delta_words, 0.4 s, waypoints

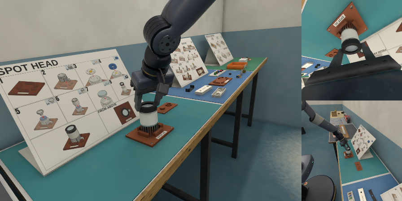R -27 201 513, -23 88 41, -87 0 -48, 58. Base. Camera 308, -3 35 94, 100 8 0

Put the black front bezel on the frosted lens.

R left 1 down 2 near 2 tipnear 1 cw 17 close 10 B500500500
